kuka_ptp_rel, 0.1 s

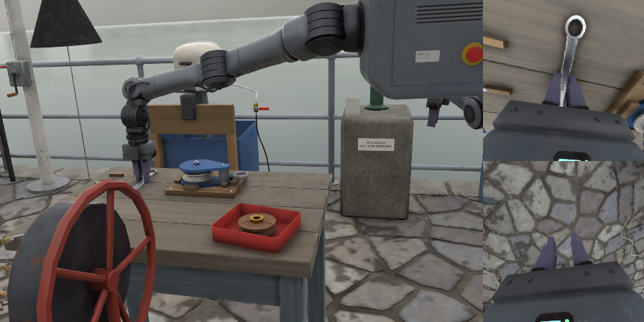R joints 34 -1 -12 75 38 -98 91, 636 -210 70, 21 2 -98, 88 -45 18, 30. L joints 57 53 97 22 79 -25 8, 239 810 12, 0 0 -100, -13 -99 0, 16. Torso joints 472. Base. Camera -1148 354 507, 95 9 -30, 8 -100 -6

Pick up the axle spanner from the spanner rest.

R: PTP_REL {A1 0.07, A2 -0.01, A3 -0.09, A4 0.03, A5 0.03, A6 -0.10, A7 0.07}
L: PTP_REL {A1 3.04, A2 0.77, A3 5.82, A4 1.44, A5 -0.48, A6 7.81, A7 -3.60}
L: GRIP(0.0)
SET_torso({t1 -0.9})
